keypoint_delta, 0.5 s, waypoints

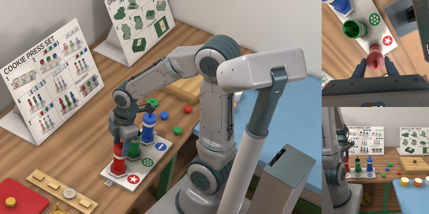R 37 1235 1212, 0 100 0, 52 0 -86, 47. Base. Camera 1367, 9 65 75, 99 -13 0

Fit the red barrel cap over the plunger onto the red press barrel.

R501503501547500497453499500 B500500500
